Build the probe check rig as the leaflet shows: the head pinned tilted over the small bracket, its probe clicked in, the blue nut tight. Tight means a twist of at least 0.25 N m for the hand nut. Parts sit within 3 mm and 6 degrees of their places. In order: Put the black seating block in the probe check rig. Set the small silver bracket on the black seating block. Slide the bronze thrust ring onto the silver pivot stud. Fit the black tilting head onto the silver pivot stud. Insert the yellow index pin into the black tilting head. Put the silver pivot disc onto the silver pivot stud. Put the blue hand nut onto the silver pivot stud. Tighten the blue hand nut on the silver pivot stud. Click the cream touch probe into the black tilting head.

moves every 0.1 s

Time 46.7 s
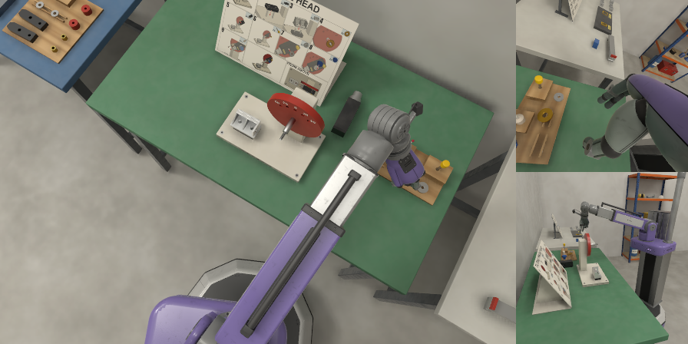C574 R588735322505597522562514423060t515510622i524585623m506585623r491531578l482532570e551689311

R520525519496501501500
R524533522495501502500
R527539524494501502500
R527541522493501503500
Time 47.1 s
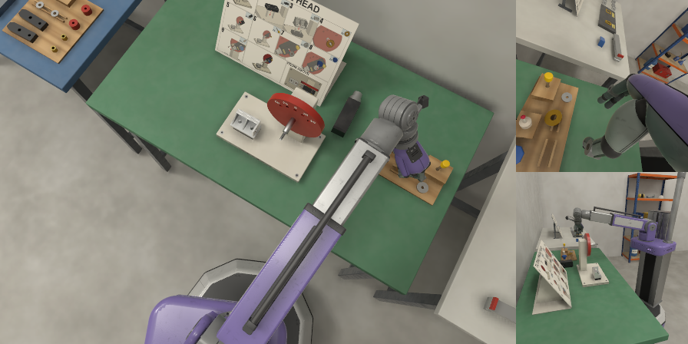C574 R598749331503599514561510421060t515510622i524585623m506585623r491531578l482532570e560699322

R526543519492500503500
R524544516491499504500
R522544513490498505500
R520544511488497506500
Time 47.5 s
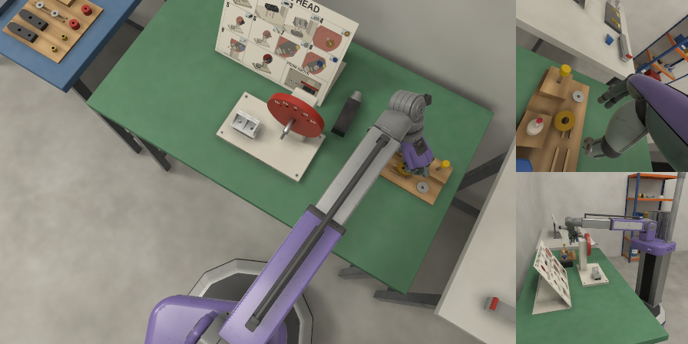C574 R607766337496600501562504421060t515510622i524585623m506585623r491531578l482532570e572713334

R518544509487495506500
R516543508486494507500
R512537506488495506500
R508529505492497504500
